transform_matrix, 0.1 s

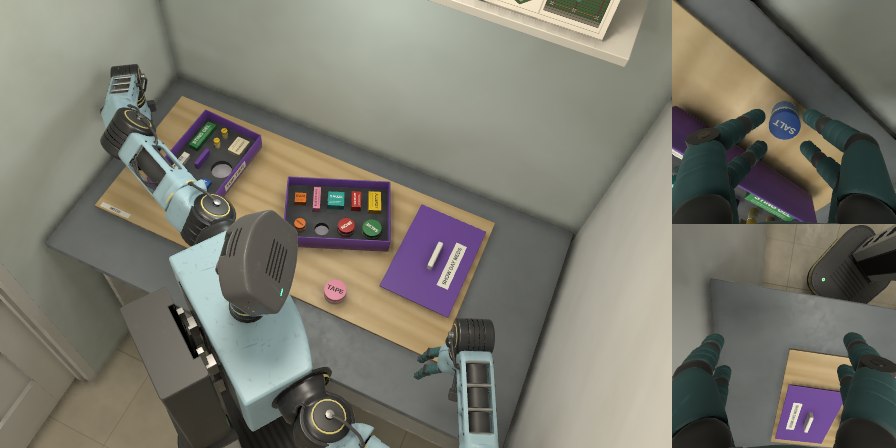R 382 -237 200, 0 0 -100, -69 72 0, 112, tips 19 -66 131, 19 66 131, -19 66 131, -19 -66 131. L 84 777 72, -1 0 -100, 29 96 0, 35, tips 19 25 131, 19 -26 131, -19 -25 131, -19 25 131. Base. Camera -90 -475 1555, 28 43 -86, 86 -50 3
right matrix: -0.720 -0.693 -0.003 0.382 -0.693 0.720 -0.002 -0.237 0.003 0.000 -1.000 0.200; gripper: 0.112; thumb: 0.019 -0.066 0.131; index: 0.019 0.066 0.131; middle: -0.019 0.066 0.131; ring: -0.019 -0.066 0.131
left matrix: -0.958 0.287 -0.007 0.084 0.287 0.958 0.002 0.777 0.007 0.000 -1.000 0.072; gripper: 0.035; thumb: 0.019 0.025 0.131; index: 0.019 -0.026 0.131; middle: -0.019 -0.025 0.131; ring: -0.019 0.025 0.131
base: 0.000 0.000 0.000

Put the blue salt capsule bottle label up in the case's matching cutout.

right matrix: -0.720 -0.694 -0.002 0.382 -0.694 0.720 -0.002 -0.236 0.003 0.001 -1.000 0.200
left matrix: -0.958 0.287 -0.004 0.084 0.287 0.958 0.003 0.777 0.005 0.002 -1.000 0.069; middle: -0.019 -0.026 0.131
